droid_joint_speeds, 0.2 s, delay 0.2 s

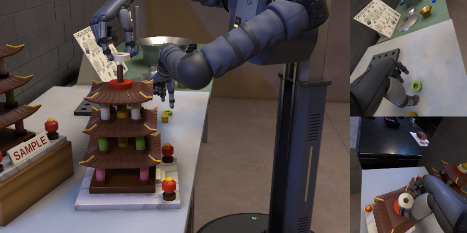R joints 101 -10 -87 61 -100 60 -122, 567 245 331, -12 27 -95, 92 40 0, 24, tips 16 18 125, 15 71 126, 6 44 68, -10 41 60, -22 40 55. L joints 63 0 -97 98 57 -51 19, 296 -211 51, -10 -1 -99, -7 100 0, 42, tips 15 -8 124, 15 -86 125, 7 -43 74, -10 -40 66, -22 -39 59. Torso joints 674. Base. Camera 793 1238 540, -32 -89 -34, -94 34 0

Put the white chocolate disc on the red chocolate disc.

[0.00, 0.01, 0.00, 0.01, 0.00, 0.00, 0.01, 0.90, 0.000, 0.000, 0.000, 0.000, 0.000, 0.000, 0.000, 0.000, 0.000, 0.000, 0.000, 0.000, 0.000, 0.000, 0.000, 0.00, 0.00, 0.00, 0.00, 0.00, 0.00, 0.00, 0.57, 0.000, 0.000, 0.000, 0.000, 0.000, 0.000, 0.000, 0.000, 0.000, 0.000, 0.000, 0.000, 0.000, 0.000, 0.000, 0.000, 0.000, 0.000, 0.00]
